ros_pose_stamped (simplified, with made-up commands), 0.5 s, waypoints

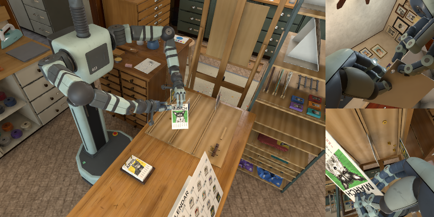R 547 84 270, 75 66 -3, -49 52 -70, 14, tips 13 26 104, 20 52 106, 5 53 105, -8 33 55. L 573 117 271, 49 -59 -64, -41 49 -77, 0, tips 12 -34 104, 20 -43 105, 4 -43 105, -8 -36 47. Base. Camera 915 -620 1048, -37 61 -71, 83 55 4
right_pose: {position: {x: 0.5470, y: 0.0842, z: 0.2703}, orientation: {x: -0.487, y: 0.529, z: -0.018, w: 0.695}}
right_gripper: {position: 0.0141}
right_thumb: {thumb_x: 0.0125, thumb_y: 0.0259, thumb_z: 0.1043}
right_index: {index_x: 0.0196, index_y: 0.0524, index_z: 0.1056}
right_middle: {middle_x: 0.0055, middle_y: 0.0528, middle_z: 0.1053}
right_ring: {ring_x: -0.0081, ring_y: 0.0333, ring_z: 0.0555}
left_pose: {position: {x: 0.5729, y: 0.1167, z: 0.2708}, orientation: {x: -0.311, y: 0.851, z: -0.398, w: 0.145}}
left_gripper: {position: 0.0000}
left_thumb: {thumb_x: 0.0120, thumb_y: -0.0338, thumb_z: 0.1041}
left_index: {index_x: 0.0199, index_y: -0.0434, index_z: 0.1046}
left_middle: {middle_x: 0.0039, middle_y: -0.0431, middle_z: 0.1053}
left_ring: {ring_x: -0.0083, ring_y: -0.0359, ring_z: 0.0465}
base: {forward: 0.0000, left: 0.0000, turn_left: 0.000}

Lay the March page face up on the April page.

right_pose: {position: {x: 0.5473, y: 0.0840, z: 0.2703}, orientation: {x: -0.487, y: 0.529, z: -0.018, w: 0.695}}
right_gripper: {position: 0.0027}
right_thumb: {thumb_x: 0.0126, thumb_y: 0.0312, thumb_z: 0.1043}
right_index: {index_x: 0.0196, index_y: 0.0461, index_z: 0.1057}
right_middle: {middle_x: 0.0055, middle_y: 0.0455, middle_z: 0.1049}
right_ring: {ring_x: -0.0081, ring_y: 0.0332, ring_z: 0.0551}
left_pose: {position: {x: 0.5731, y: 0.1167, z: 0.2706}, orientation: {x: -0.311, y: 0.851, z: -0.398, w: 0.145}}
left_thumb: {thumb_x: 0.0125, thumb_y: -0.0488, thumb_z: 0.0981}
left_index: {index_x: 0.0179, index_y: -0.0357, index_z: 0.1011}
left_middle: {middle_x: 0.0041, middle_y: -0.0351, middle_z: 0.1012}
base: {forward: -0.0001, left: -0.0001, turn_left: 0.000}
